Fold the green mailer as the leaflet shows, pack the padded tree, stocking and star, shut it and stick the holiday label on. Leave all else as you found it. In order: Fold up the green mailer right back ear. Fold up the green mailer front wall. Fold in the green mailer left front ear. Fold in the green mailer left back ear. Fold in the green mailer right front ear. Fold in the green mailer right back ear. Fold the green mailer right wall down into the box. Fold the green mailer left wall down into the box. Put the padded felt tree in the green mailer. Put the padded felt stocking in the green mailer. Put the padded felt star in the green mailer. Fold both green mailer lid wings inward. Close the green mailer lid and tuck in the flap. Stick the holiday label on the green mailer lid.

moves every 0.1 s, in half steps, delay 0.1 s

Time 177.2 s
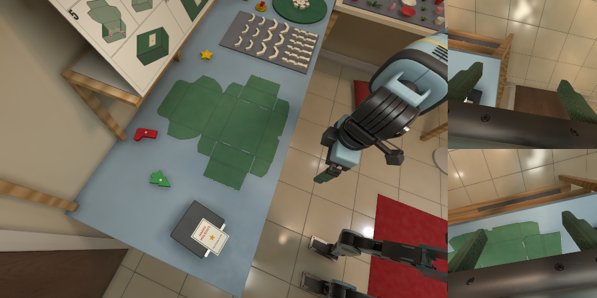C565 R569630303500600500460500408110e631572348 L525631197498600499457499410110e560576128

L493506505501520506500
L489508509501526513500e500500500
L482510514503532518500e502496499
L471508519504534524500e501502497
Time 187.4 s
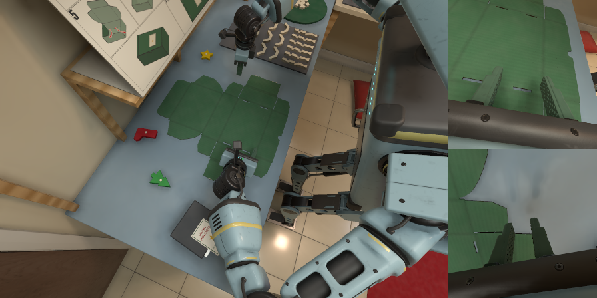C565 R525676419501600500536500593024e587588449 L526675334533552578592500461056e523620220

R500514500500516500500
hold
hold
R504514498 L500514500
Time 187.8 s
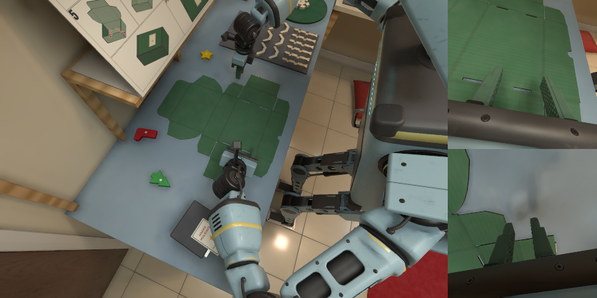C565 R525677419500600500539500592024e587588449 L526675334533552578592500461056e523620220

R507528497 L502530499
R507532497500502500500 L503534501
R506526498e494506496 L501528502
R506520498 L500522500
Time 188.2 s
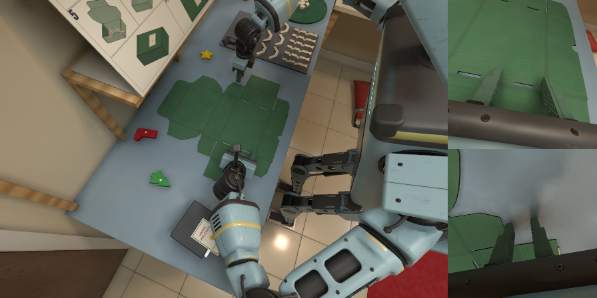C565 R527683418500600500540500592024e586591449 L526680334533552579592500461056e523623221

R502516499 L504526498
R502516499 L502528499
hold
hold
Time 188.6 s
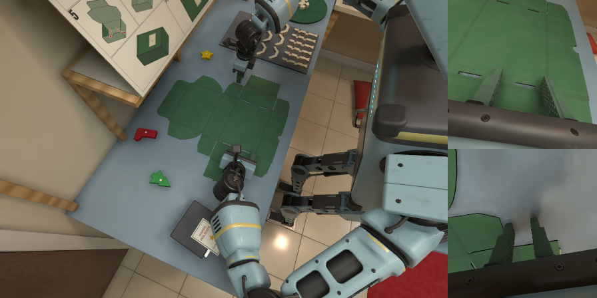C565 R527683418500600500540500592024e586591449 L526680334533550580592501461056e524624221

hold
R500512494 L504528498
R496508486
R495506483
R494502481500500500500
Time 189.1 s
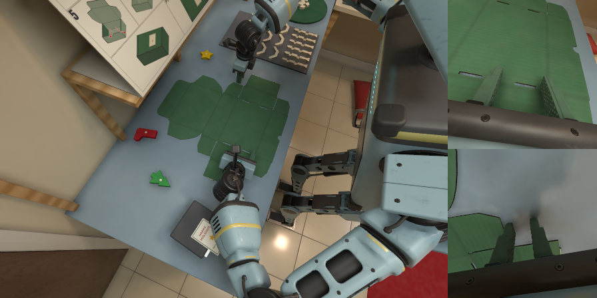C565 R527683417500600500541500591023e585591448 L526680334533550580592501461056e524624220

R496492484
R497482488496500502500
R496476486483498507500
R495478483472498512500
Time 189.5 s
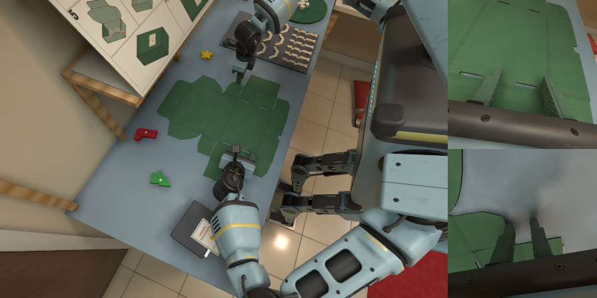C565 R526680416498600497541503591023e587590449 L526680334533550580592501461056e524624220

R495480483467498514500
R493482479467498514500
R493482477466498512500
R492484475464498513500
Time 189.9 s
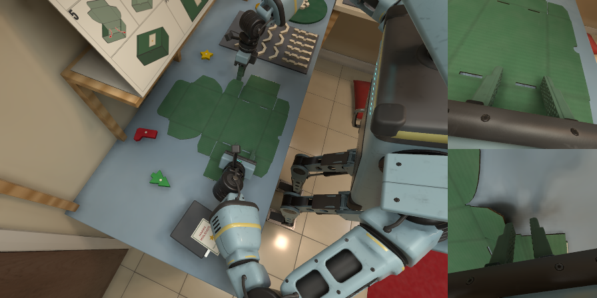C565 R525675414489596475539527588023e596593455 L526680334533550580592501461056e524624220

R491488473465498515500
R492490475468498511500
R495498487467492505500
R500506500467486499500
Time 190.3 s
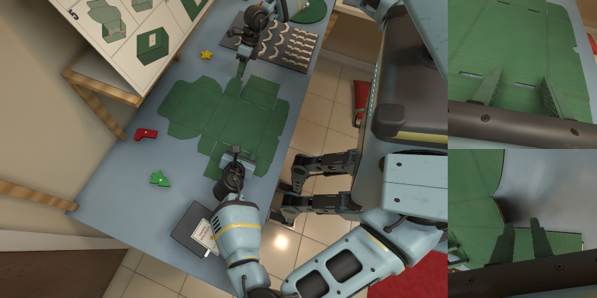C565 R524673411482586453534550579024e602599458 L526680334533550580592501461056e524624220

R501508508465484495500
R500506511466482497500
R500504515467484499500
R499506513466486497500
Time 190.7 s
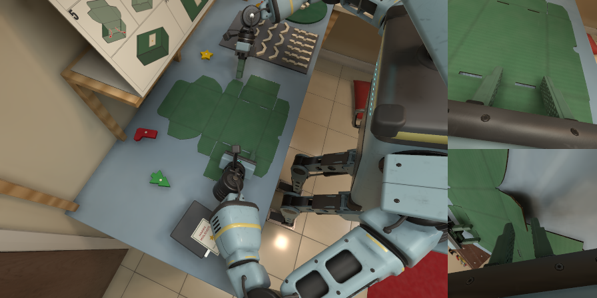C565 R524674413491572431527568568024e601608456 L526680334533550580592501461056e524624220

R498508510466486497500
R495512504465486499500
R493514499466488501500
R492512490470490500500
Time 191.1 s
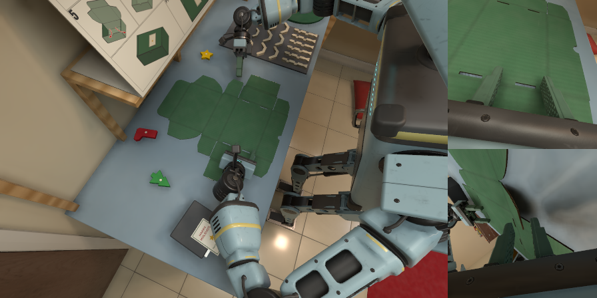C565 R524676414499552415521584551024e594618450 L526680334533550580592501461056e524624221

R493506477482494499500
R494502466494498500500
R493500457
R493502457e498494501
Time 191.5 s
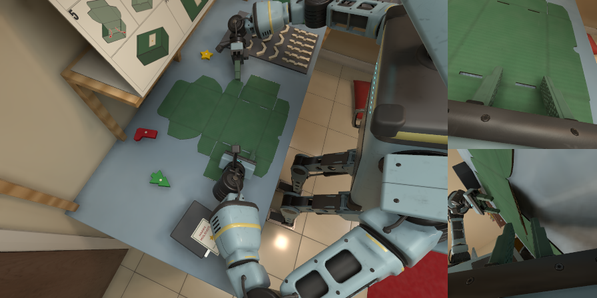C565 R523676408501545411519588544024e592622447 L526680334533550580592501461056e524624221

R495502472e496494502
R496500491
hold
hold
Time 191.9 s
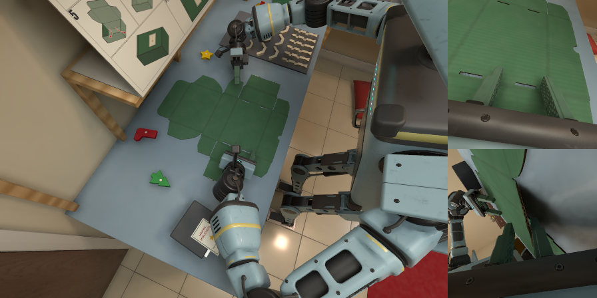C565 R522676404501545411520587544024e591621447 L526680334533550580592501461056e524624221

hold
hold
R496502502
hold
R496502500
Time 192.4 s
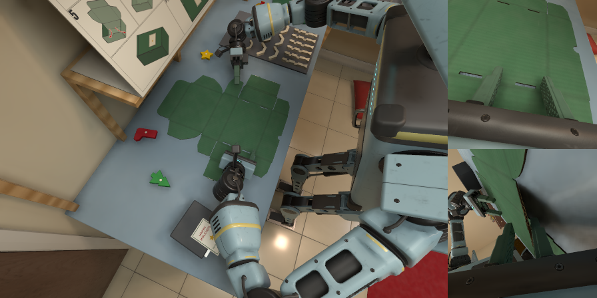C565 R522676404501545411520587544024e591621447 L526680334533550580592501461056e524624221

hold
hold
R498506501500500500475 L504530498
R498510501
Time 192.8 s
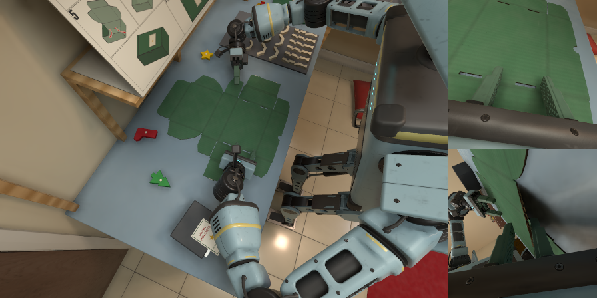C565 R522676404501545411519588544015e591621446 L526680334533550580592501461056e524624221

R498508501
R498502501499500503500
R502500499503498523500
R506496500508498544500
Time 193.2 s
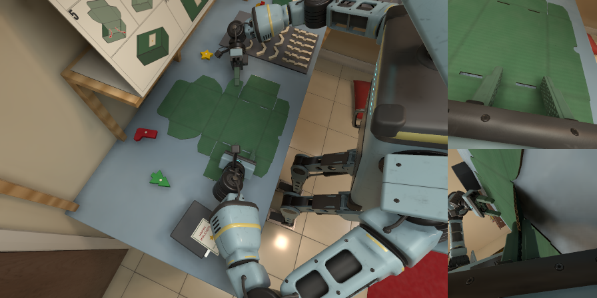C565 R522677404496547412509588546002e593621448 L526680334533550580592501461056e524624221

R508496499510496559500
R510496498511494567500
R512496497513490577500
R512498497514488581500
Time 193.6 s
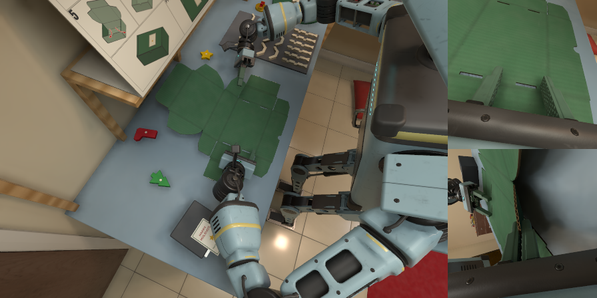C565 R525676403478548415469579552002e608622455 L526680334533550580592501461056e524624221

R510500498515482583500
R508500499515476583500e543524504
R508502499519472581500e532524498 Le495500509
R508502499523470581500e526524495
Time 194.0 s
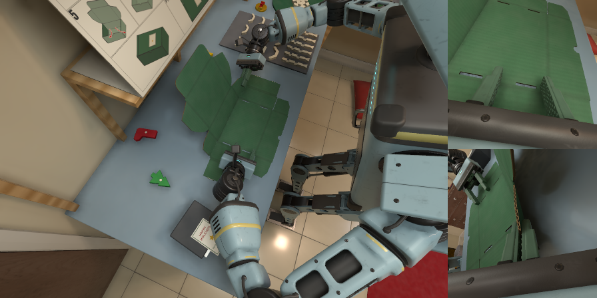C565 R527676403463539416420532550002e618627456 L526680334533550580592501461056e524624221

R507502497530468581500
R506502498533466577500
R506502498538466575500
R507504495542470574500
